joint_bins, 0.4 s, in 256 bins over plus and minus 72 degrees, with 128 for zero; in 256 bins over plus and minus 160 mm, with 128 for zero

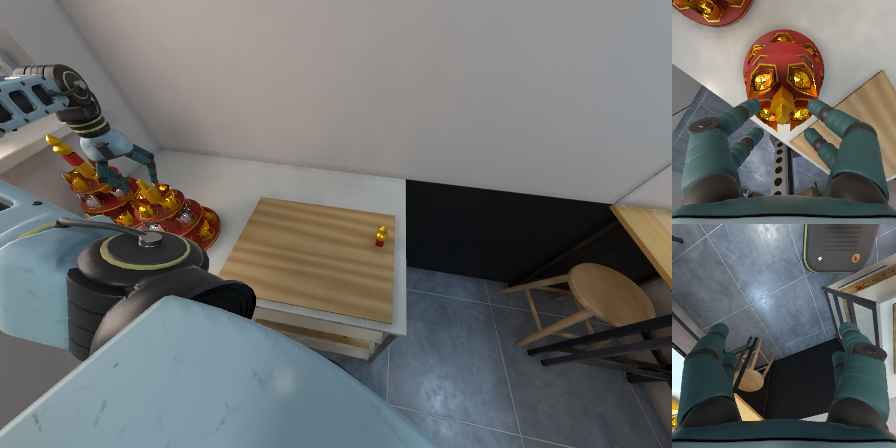R joints 137 102 -113 134 -80 113 126, 299 -367 1062, 0 0 -100, 0 100 0, 112, tips 19 -66 131, 19 66 131, -19 66 131, -19 -66 131. L joints 52 119 -72 71 -68 81 -69, 176 730 1005, 0 1 -100, 93 -37 0, 48, tips 18 32 131, 19 -32 131, -19 -32 131, -19 32 131. Torso joints 702. Base. Head 36 52. Camera 112 45 1395, 50 36 -79, 59 -81 0

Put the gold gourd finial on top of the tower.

128 128 128 128 128 128 128 255 128 128 128 128 128 128 128 128 128 128 128 128 128 135 139 155 126 132 152 109 128 128 128 128 128 128 128 128 128 128 128 128 128 128 128 128 128 128
